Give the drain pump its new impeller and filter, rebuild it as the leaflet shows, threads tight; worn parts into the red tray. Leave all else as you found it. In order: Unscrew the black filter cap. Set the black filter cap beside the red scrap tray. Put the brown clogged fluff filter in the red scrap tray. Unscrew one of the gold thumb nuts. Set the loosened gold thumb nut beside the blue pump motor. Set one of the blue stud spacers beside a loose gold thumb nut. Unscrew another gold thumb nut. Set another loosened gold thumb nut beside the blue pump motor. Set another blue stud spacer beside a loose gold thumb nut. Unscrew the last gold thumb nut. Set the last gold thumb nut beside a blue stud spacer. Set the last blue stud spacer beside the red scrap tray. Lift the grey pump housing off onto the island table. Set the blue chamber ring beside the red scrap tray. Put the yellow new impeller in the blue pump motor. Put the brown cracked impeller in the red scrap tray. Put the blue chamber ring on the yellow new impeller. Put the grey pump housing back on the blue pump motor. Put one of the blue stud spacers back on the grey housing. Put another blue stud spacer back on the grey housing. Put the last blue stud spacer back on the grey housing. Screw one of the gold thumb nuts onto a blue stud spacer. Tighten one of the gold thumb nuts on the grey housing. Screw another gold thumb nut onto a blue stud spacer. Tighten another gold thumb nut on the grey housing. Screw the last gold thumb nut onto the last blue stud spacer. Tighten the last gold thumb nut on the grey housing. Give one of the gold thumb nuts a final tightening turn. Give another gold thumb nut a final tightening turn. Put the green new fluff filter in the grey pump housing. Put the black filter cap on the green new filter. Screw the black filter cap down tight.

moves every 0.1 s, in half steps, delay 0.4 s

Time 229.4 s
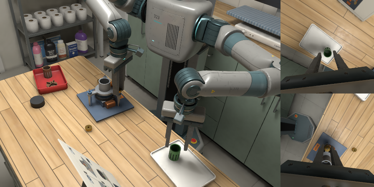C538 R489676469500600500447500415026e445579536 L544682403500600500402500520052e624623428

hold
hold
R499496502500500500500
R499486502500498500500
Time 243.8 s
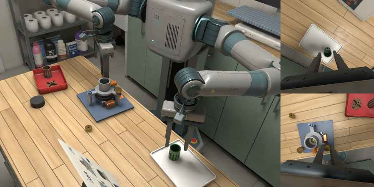C538 R473676494500600500477500597026e413608554 L544682403500600500402500520052e624623428

R499500504500652500500e511466504
R499500504500652500500
R499500504500652500500
R501500504500652500500e516462503
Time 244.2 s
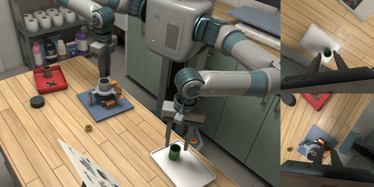C538 R473676494500600500558500581026e415603555 L544682403500600500402500520052e624623428

R501500504500652500500
R501500504500654500500
R501500504500656500500e522454503
R501502504500658500500
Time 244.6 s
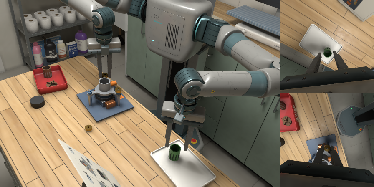C538 R473676494500600500600500510026e416597556 L544682403500600500402500520052e624623428

R501502504500660500500
R501502504500660500500
R501502504500660500500e532450500
R501502504500656500500
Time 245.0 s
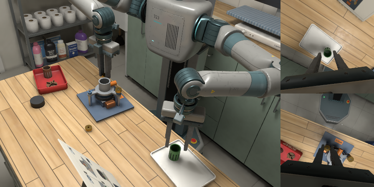C538 R473676494500600500571500430026e419590557 L544682403500600500402500520052e624623428

R501502504500618500500
R501502503500570500500
hold
hold
